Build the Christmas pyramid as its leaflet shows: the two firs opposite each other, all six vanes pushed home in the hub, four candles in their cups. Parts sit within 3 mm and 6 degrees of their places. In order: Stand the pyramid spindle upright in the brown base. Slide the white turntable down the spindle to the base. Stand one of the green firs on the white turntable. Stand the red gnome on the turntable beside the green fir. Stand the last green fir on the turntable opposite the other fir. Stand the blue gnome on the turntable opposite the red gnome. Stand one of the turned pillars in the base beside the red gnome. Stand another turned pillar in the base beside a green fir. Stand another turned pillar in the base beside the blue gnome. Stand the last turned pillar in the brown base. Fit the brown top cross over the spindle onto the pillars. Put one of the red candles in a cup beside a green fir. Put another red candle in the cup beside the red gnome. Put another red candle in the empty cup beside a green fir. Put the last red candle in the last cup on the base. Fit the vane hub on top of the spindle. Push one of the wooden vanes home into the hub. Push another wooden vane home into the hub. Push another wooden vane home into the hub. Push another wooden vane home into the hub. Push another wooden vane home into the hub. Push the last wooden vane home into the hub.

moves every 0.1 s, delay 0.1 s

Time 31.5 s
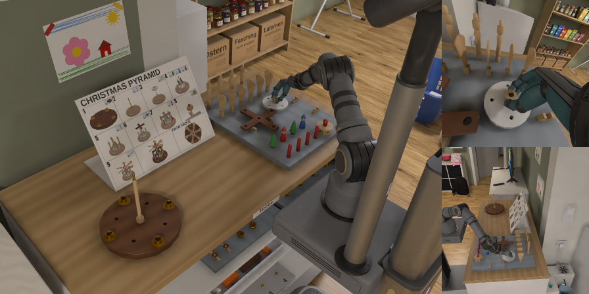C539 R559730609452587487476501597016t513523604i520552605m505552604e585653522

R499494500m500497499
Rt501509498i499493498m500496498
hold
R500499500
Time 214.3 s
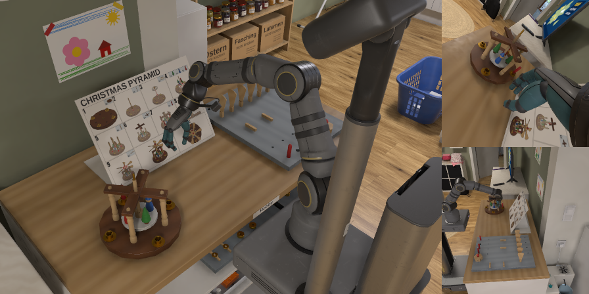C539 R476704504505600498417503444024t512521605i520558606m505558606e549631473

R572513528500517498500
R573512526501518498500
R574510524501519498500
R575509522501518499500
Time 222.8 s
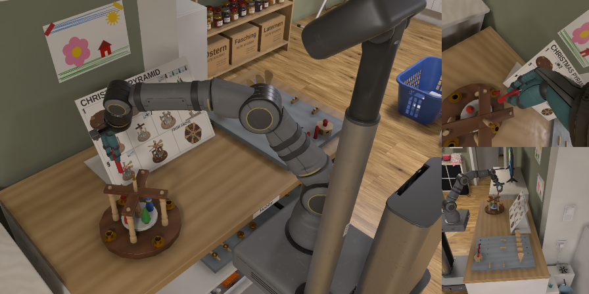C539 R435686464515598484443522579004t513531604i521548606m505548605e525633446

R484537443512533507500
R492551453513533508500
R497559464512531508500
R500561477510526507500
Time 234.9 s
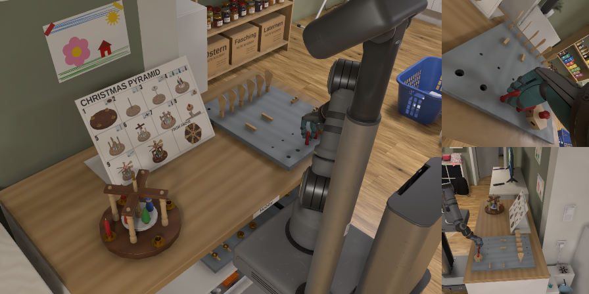C539 R580730548500600500444500583007t513529605i521548606m506550606e578631473

Rt501510497i498496498m499498498
Rt502515495i498496498m499497497
R500499500t502513495
R500493500i499493498m500494498
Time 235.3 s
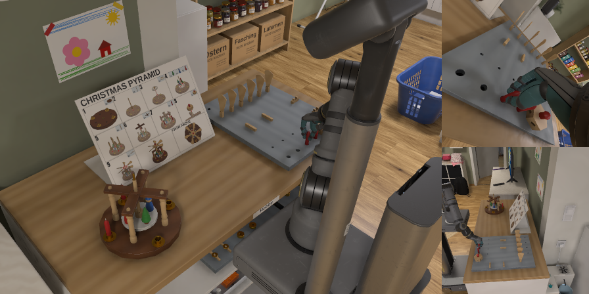C539 R579730548500600500444500583005t512530605i520547606m505549605e578631473

R500487501t501511496
R500482501t500507498i499494498m500495498
R500482500
R500486500
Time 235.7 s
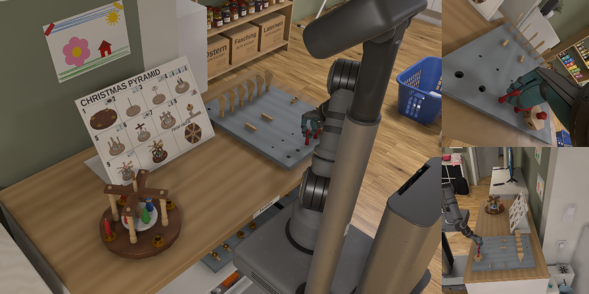C539 R579727548500600500444500583004t513531604i521546606m505549606e577630472

Rt501509497
hold
hold
hold
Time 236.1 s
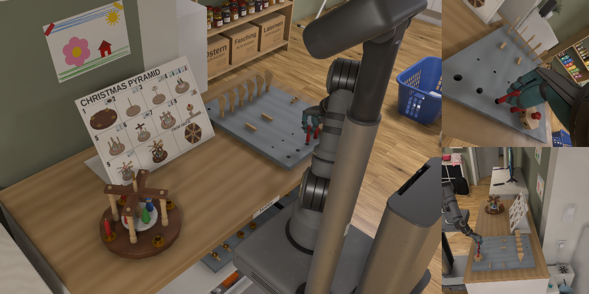C539 R580724548500600500444500583005t512530604i520546606m505549605e576628470

R492492501499500499500
R482485501499500497500
R463482501498500495500
R446485500497499494500
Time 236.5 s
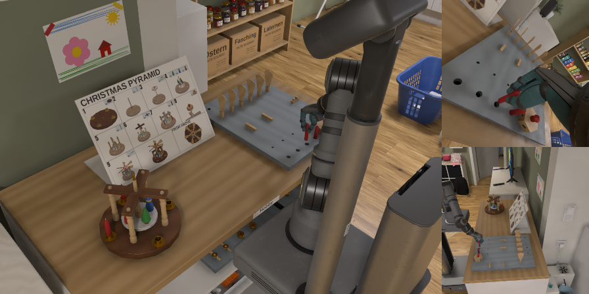C539 R577721548502600499444502583005t512530604i520546606m505549605e575628469

R433490498496499493500
R425495496496499493500t501510497m500495498
R422498494496500493500
R422501491497500494500
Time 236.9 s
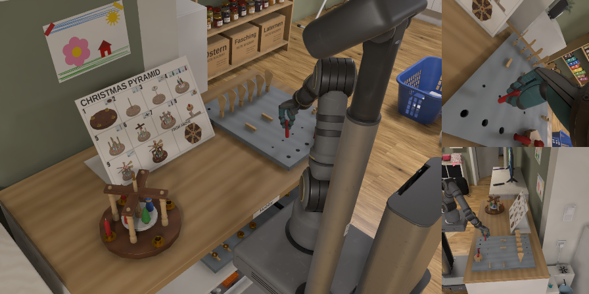C539 R557718547509599495443509582004t512530604i520546606m505549605e567625466

R422502488497500495500t501511497i498494498m500494498
R423503484497500495500
R424503479497501496500m500494497
R426502475497501496500t501511496
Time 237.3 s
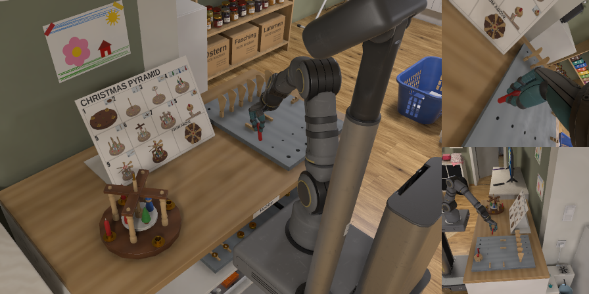C539 R534719543515598491444516581004t512530605i520546606m505549606e557625464

R429501468497502496500
R433499462497502496500
R439496454497502497500
R445494447498502498500
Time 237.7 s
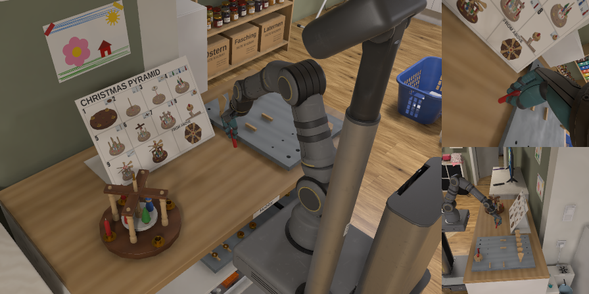C539 R512719533519597488446521582004t512530604i520546606m505549605e548625461

R452491441498503499500
R459489436498503499500
R466487433498504500500
R472486430498504500500
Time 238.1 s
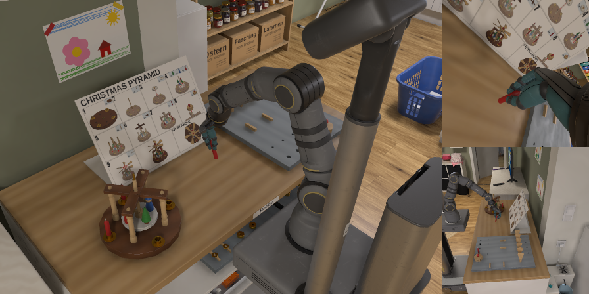C539 R497717515521597486449523583004t512530604i520546606m505549605e545623452

R477485429498504501500
R481484428498504501500
R484484427499504501500
R486483426499504502500
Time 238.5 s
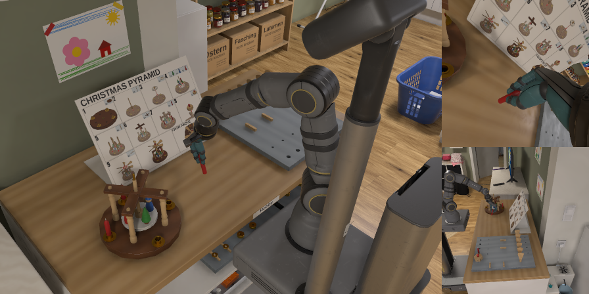C539 R489712493519597483452524584004t512530604i520546606m505549605e551620444

R487483426500505502500
R487483426501505503500
R486484426502506503500
R483485427502506504500
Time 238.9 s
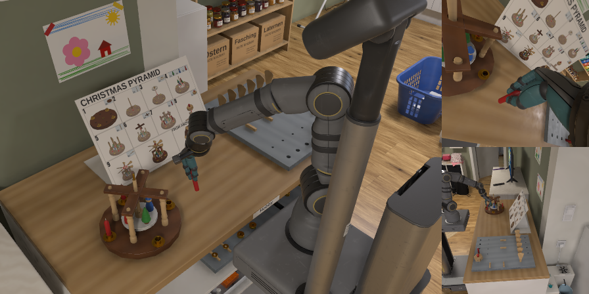C539 R485707470516597483455522587004t512530604i520546606m505549605e558619440

R477488429504506505500
R469492433506507506500
R459502442509508508500
R452513453512509509500
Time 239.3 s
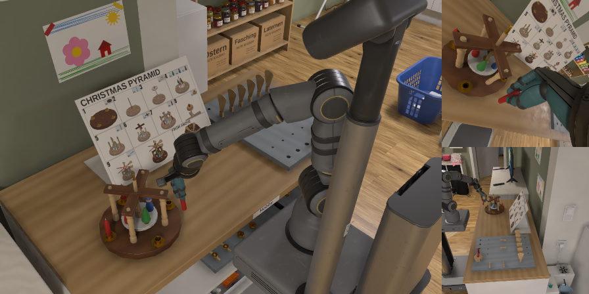C539 R477703448510599488460515591004t512530604i520546606m505549605e557619437

R456528468513508509500
R466539482512507508500
R480540492
R490534498504502504500
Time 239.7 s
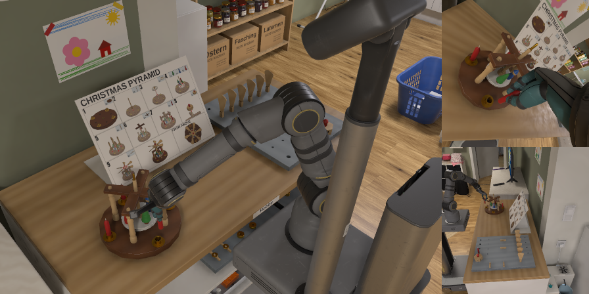C539 R464712438501600501468500595004t512530604i520546606m505549605e541623432

R497522501
hold
hold
hold
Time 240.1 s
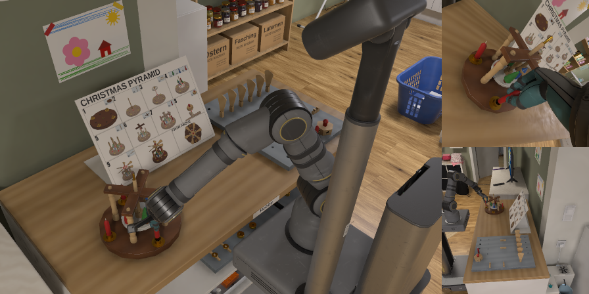C539 R462719438499600503469497595004t512530604i520546606m505549605e535626429

hold
R500500501
hold
R500501502
R501502502500500501500
R501504503
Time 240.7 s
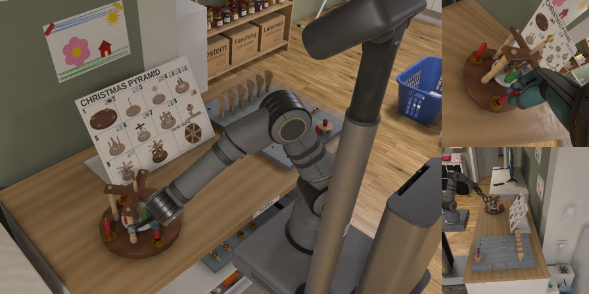C539 R462719438498600503469497595004t512530604i520546606m505549605e535626429

R501505502499500501500
R501506502
R500506502
R500506501
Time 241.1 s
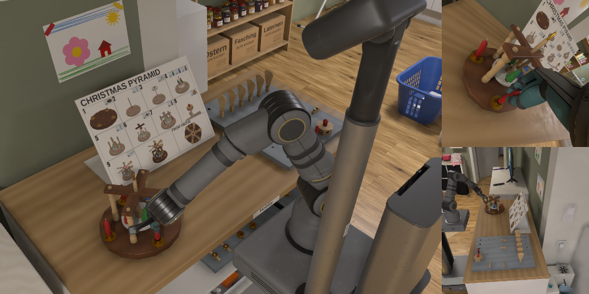C539 R462721438498600502469497595004t512530604i520546606m505549605e535627429

R500506501
R501507501
R501507501
R501507501
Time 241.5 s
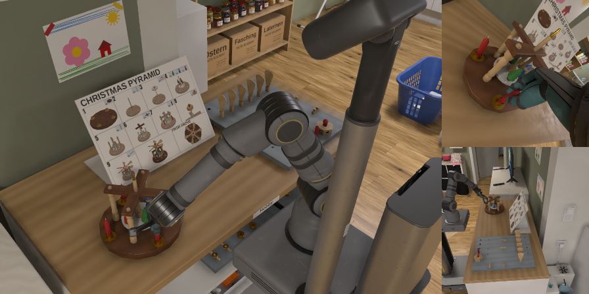C539 R462723438497600502469497595004t512530604i520546606m505549605e533627429

R500506501
R500504501
hold
hold
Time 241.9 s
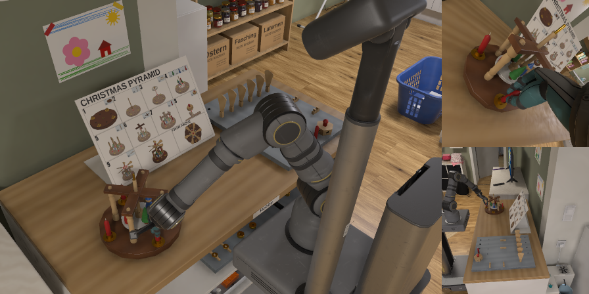C539 R462725438498600502469497595004t512530604i520546606m505549605e532628428

hold
hold
hold
R501500502
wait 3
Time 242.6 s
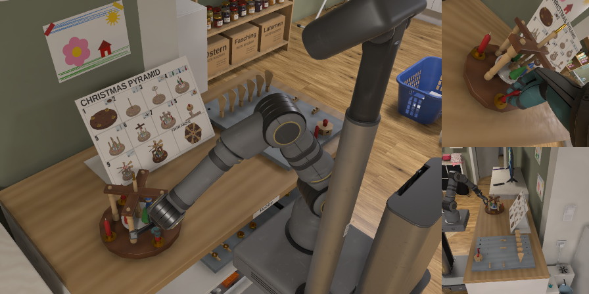C539 R462725439497600502469497595004t512530604i520546606m505549605e532628428

Rt500508497i499496498m500496498
Rt500503499i500499499m500498499
Rt500499500i500501500m500501500
Rt500499500i500501500m500501500
Rt500498500i500502500m500502500
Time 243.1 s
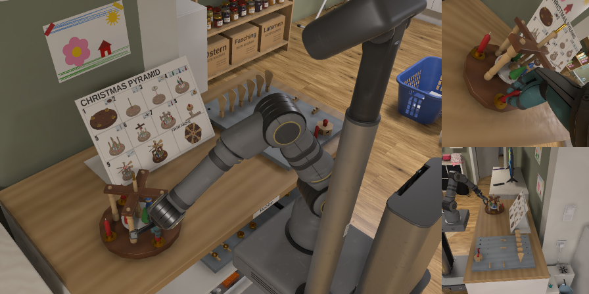C539 R462725439497600502469497595007t512529604i520547606m505550605e532628428

Rt500498500i500503500m500502500
Rt500494500i500508500m500506500
R501499501t500492500i499511500m500508500
Rt501494500i500508500m500505500
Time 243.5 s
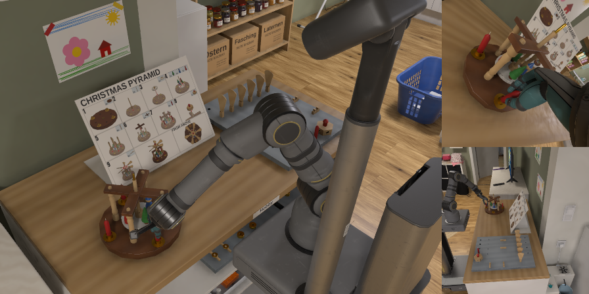C539 R462725439498600502469497595015t512525605i520552606m505554605e532628428

hold
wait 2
R500498501
R500489501
R500477501
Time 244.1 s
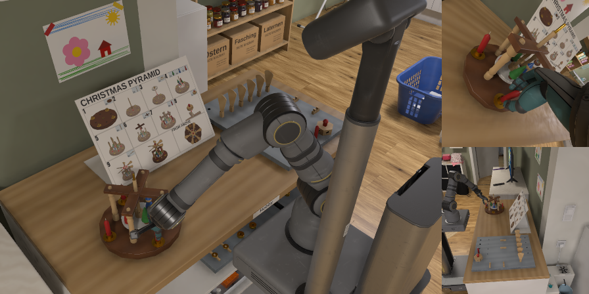C539 R463725439498600502469497595024t513521604i520558606m505558605e532628428

R500460502
R500446504499499499500
R500436508498497499500
R501432515497496498500
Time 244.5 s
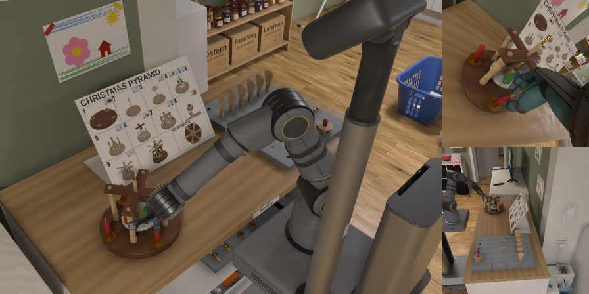C539 R462715439497600502469497595025t513521604i520558606m505558605e537625430

R502437529495494497500
R504448544494492495500
R506469559493491495500
R508489568493490495500
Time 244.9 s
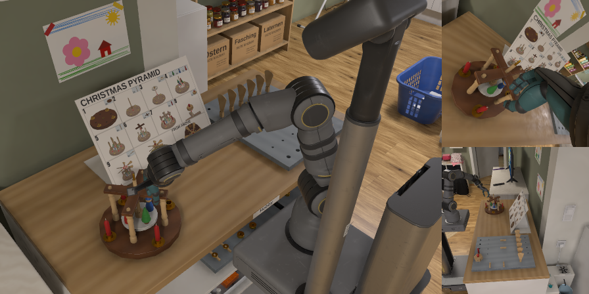C539 R463696445500600497463502593025t513521604i520558606m505558605e548621434

R510507571493491495500
R513519571493491495500
R516527569494492496500
R519532568495493496500
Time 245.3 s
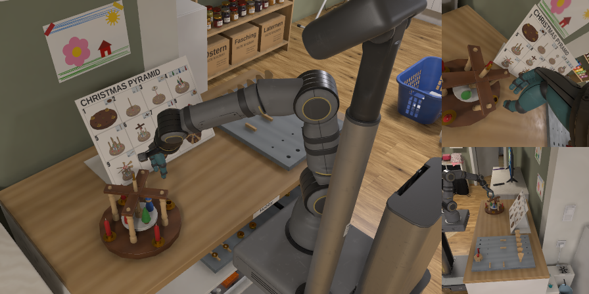C539 R466695466507599490455512588025t513521604i520558606m505558605e550620439

R522534566495494497500
R525534565495494497500
R529532564496495497500
R533530563496495497500
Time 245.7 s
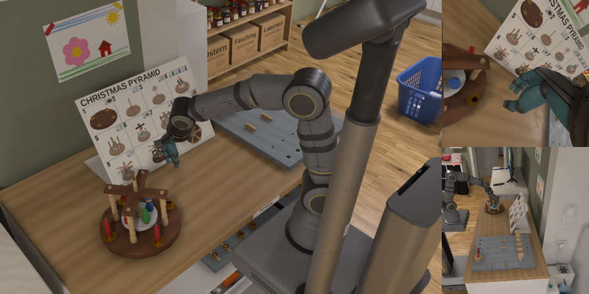C539 R472705486512598484449519584025t513521604i520558606m505558605e547621443

R537527561497496497500
R541524560497496498500
R545521558498496498500
R549518556498496498500
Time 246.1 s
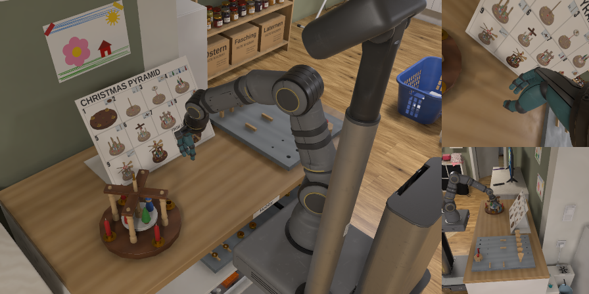C539 R483714505516597481446525580025t513521604i520558606m505558605e544623450

R552515553
R555512551499497499500
R558508548500496500500
R561506546500496500500
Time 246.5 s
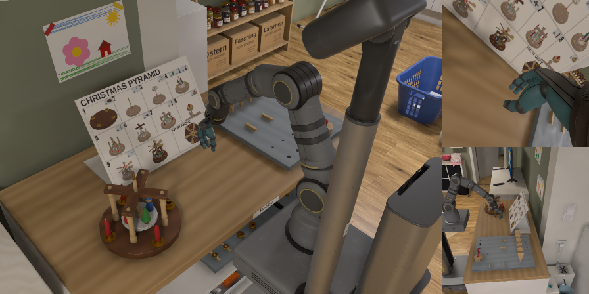C539 R498719521518596480444527578025t513521604i520558606m505558605e545625458

R563503543501496500500
R565501540501496500500
R566499537501495501500
R568497535502494502500e522503516
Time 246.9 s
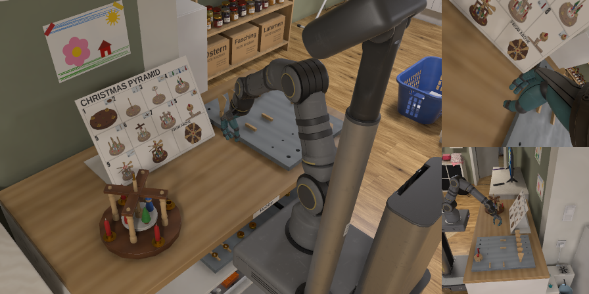C539 R517721535519596481440527575025t513521604i520558606m505558605e551626465

R569494532502493503500
R570493529503493503500
R571491526503492504500
R572491523504491505500
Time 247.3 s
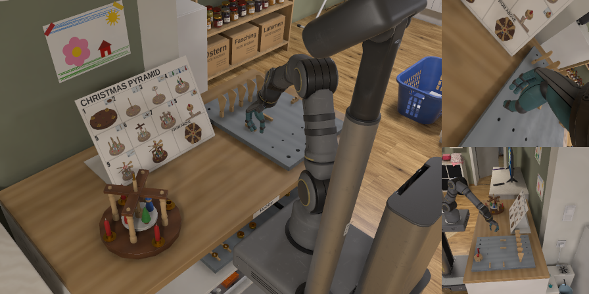C539 R538719545518597483435524572025t513521604i520558606m505558605e558627470

R573490521504489506500
R574490519504488506500
R574491517505486507500
R574494514505485508500
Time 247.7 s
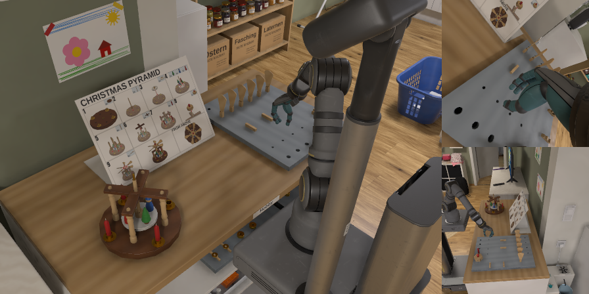C539 R560717552514598489426518565025t513521604i520558606m505558605e568629474

R569499511506484509500
R561506508506484509500
R545512505505486508500
R529516503504488507500
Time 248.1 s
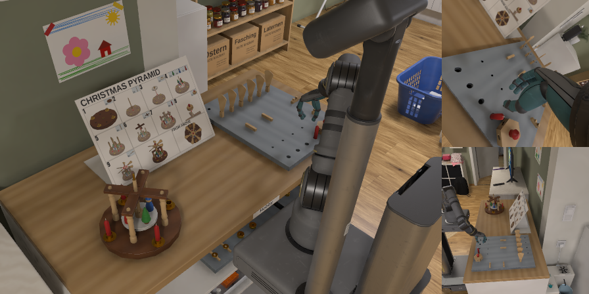C539 R581716556506600496415507553025t513521604i520558606m505558605e579636479

R514513502
R506508501502496502500
hold
hold
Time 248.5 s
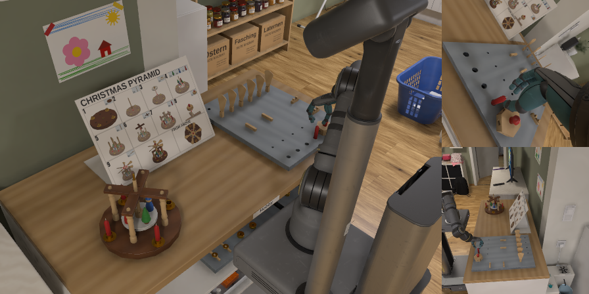C539 R589720557500600500410500544025t513521604i520558606m505558605e586641483

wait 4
R499500500
R498500499
hold
hold
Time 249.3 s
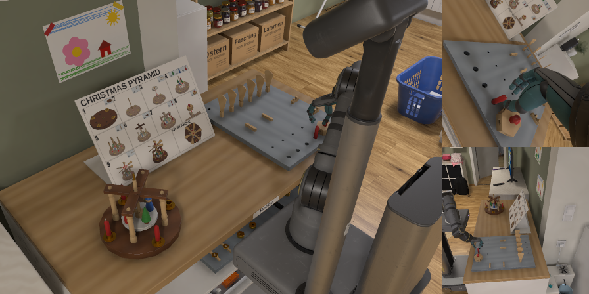C539 R589720557500600500410500544025t513521604i520558606m505558605e586641483

hold
hold
R500510500
R500521500
R500528500
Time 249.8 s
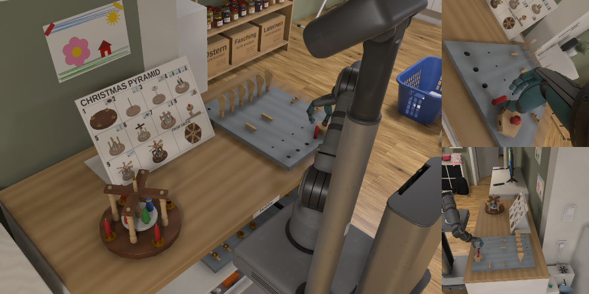C539 R588721557500600500410500544025t513521604i520558606m505558605e586641483

R499527500
R499519500
hold
hold
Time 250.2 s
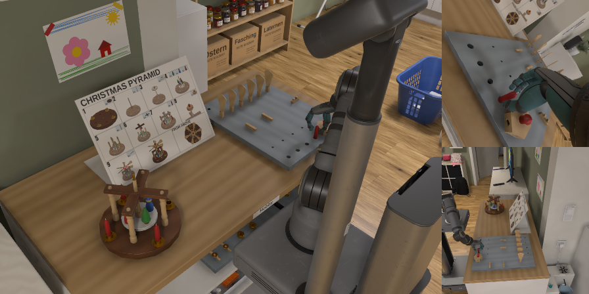C539 R589729557500600500410500544025t513521604i520558606m505558605e587644485

Rt500503500i500496500m500497500
Rt500505500i500494500m500495500
Rt500505500i500494500m500495500
Rt500505500i500493500m500495500
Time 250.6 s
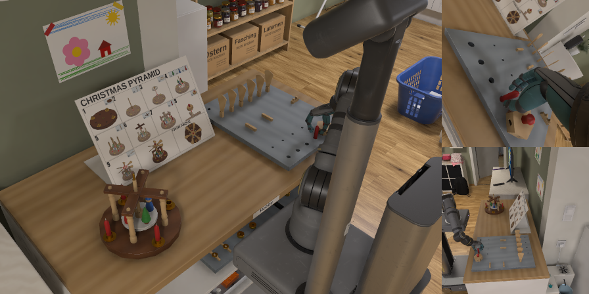C539 R589730557500600500410500544020t513523604i520555606m505556605e587645485

Rt500504500i500493500m500495500
Rt500504500i500493500m500495500
Rt500504500i500493499m500495500
Rt499500500i499498499m500495500
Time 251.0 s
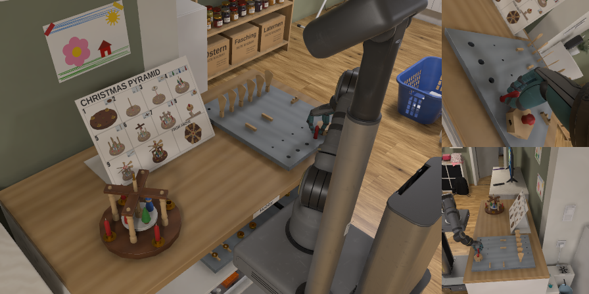C539 R589730557500600500410500544009t513527605i521548606m505550605e587645485

Rt500502499i499497499m500499499
Rt501507498i499496499m500498499
Rt501512496i499494498m500497498
Rt501510497i499495498m500497498
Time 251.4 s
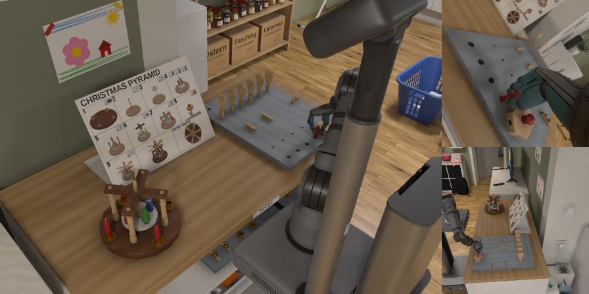C539 R589730557500600500410500544007t513527605i520546606m506548605e587645485

Rm499496498
R499494500
R499488500
R499482500
